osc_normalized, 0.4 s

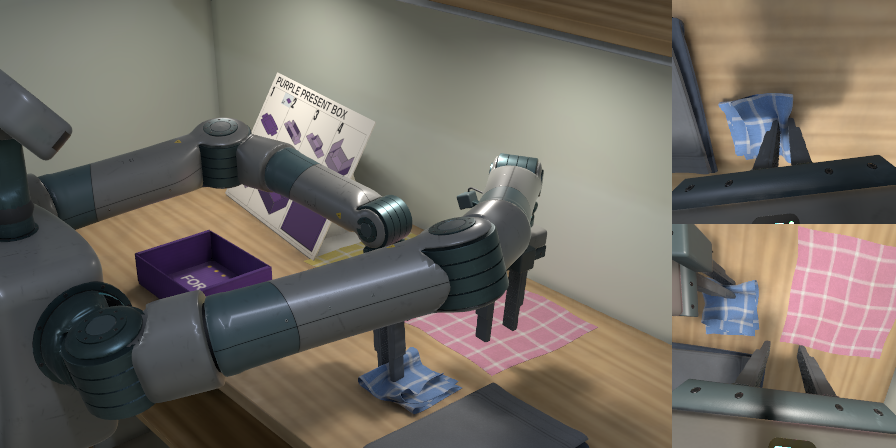R 723 -236 886, -3 9 -100, 100 0 -3, 49. L 585 -137 814, 1 -5 -100, -10 99 -5, 15. Base. Camera -381 -1306 1754, 54 73 -41, 79 -61 -3

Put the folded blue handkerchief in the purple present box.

[0.000, 0.000, 0.000, 0.000, 0.000, 0.000, 0.23, 0.001, -0.007, 0.000, 0.000, 0.000, 0.000, 0.79, 0.000, 0.000, 0.000]
